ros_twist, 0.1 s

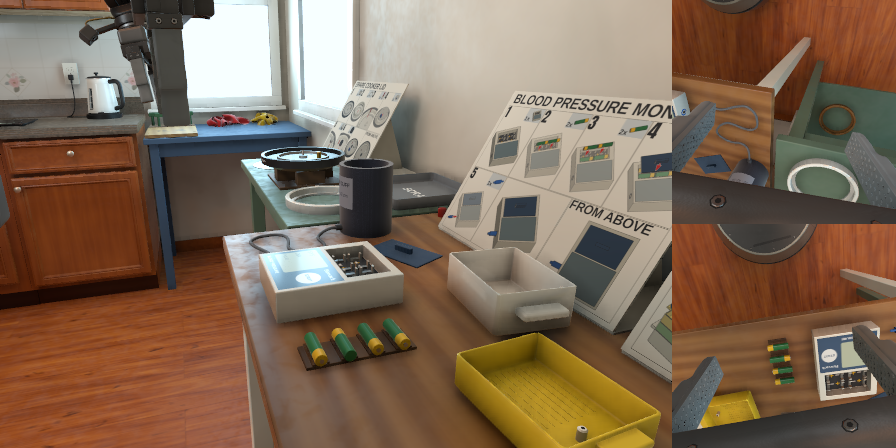R 315 28 278, 0 0 -100, 0 100 0, 110. L 312 535 253, 12 -25 -96, 24 95 -22, 110. Camera 291 -447 310, 35 88 -32, 93 -37 -1

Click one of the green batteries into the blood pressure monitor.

right_twist: {linear: {x: 0.000, y: 0.000, z: 0.000}, angular: {x: 0.00, y: 0.00, z: 0.00}}
right_gripper: {position: 0.110}
left_twist: {linear: {x: 0.019, y: -0.108, z: -0.145}, angular: {x: -0.42, y: -0.29, z: -0.76}}
left_gripper: {position: 0.110}
